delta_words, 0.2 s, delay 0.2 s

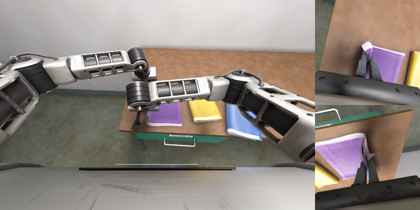R -50 424 244, 1 94 34, -100 1 -1, 7. L -49 425 405, 11 93 34, 99 -11 0, 9. Base. Head 0 58. Camera 1338, 0 85 53, 100 0 0

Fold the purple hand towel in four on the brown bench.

R right 57 up 5 near 1 tipleft 5 L right 60 up 6 near 1 tipleft 3 close 4 B500500500 E500500
